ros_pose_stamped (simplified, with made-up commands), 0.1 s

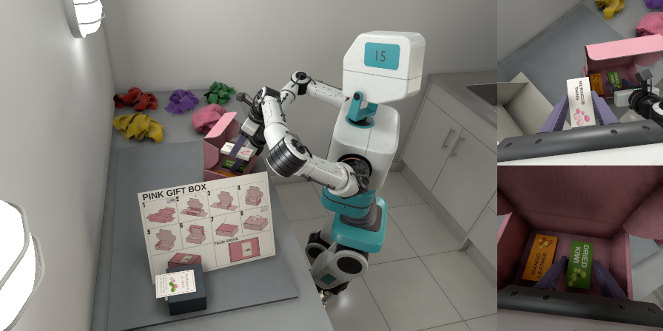R 530 -16 914, 49 0 -87, 0 -100 0, 68. L 469 158 1134, 40 0 -91, 0 -100 0, 54. Base. Camera 96 1170 1932, 24 -74 -63, -94 -35 6
right_pose: {position: {x: 0.5300, y: -0.0158, z: 0.9144}, orientation: {x: -0.967, y: 0.001, z: -0.255, w: 0.000}}
right_gripper: {position: 0.0682}
left_pose: {position: {x: 0.4694, y: 0.1584, z: 1.1343}, orientation: {x: -0.978, y: -0.002, z: -0.207, w: 0.000}}
left_gripper: {position: 0.0541}
base: {forward: 0.0000, left: 0.0000, turn_left: 0.000}

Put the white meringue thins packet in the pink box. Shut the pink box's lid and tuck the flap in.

right_pose: {position: {x: 0.5286, y: -0.0163, z: 0.9174}, orientation: {x: -0.967, y: 0.001, z: -0.255, w: 0.000}}
left_pose: {position: {x: 0.4695, y: 0.1587, z: 1.1345}, orientation: {x: -0.978, y: -0.002, z: -0.207, w: 0.000}}
left_gripper: {position: 0.0526}
base: {forward: 0.0002, left: 0.0001, turn_left: 0.000}
